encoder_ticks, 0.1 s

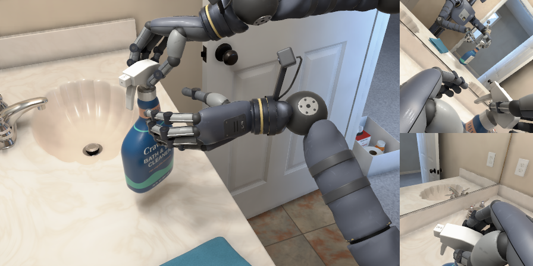R joints 93 -5 -87 48 -132 47 -90, 760 152 307, 32 51 -80, 95 -21 24, 21, tips 16 28 124, 22 65 126, 4 63 125, -13 62 122, -28 60 109. L joints 34 10 -31 100 -42 -70 141, 700 171 273, 97 -22 -9, -22 -98 0, 81, tips 15 1 125, 21 -95 125, 4 -95 125, -12 -96 122, -28 -97 106. Torso joints 811. Camera 415 702 663, 32 -73 -60, -92 -40 0
3109,1987,1057,2592,550,2583,1023,21,16,28,124,22,65,126,4,63,125,-13,62,122,-28,60,109,2435,2167,1694,3180,1573,1253,3648,81,15,1,125,21,-95,125,4,-95,125,-12,-96,122,-28,-97,106,811

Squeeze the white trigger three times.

3112,1992,1057,2603,547,2587,1027,6,20,71,102,20,39,116,4,52,121,-11,55,119,-28,61,109,2437,2166,1694,3176,1572,1255,3649,80,15,0,125,21,-94,125,4,-94,125,-12,-95,122,-28,-96,107,811
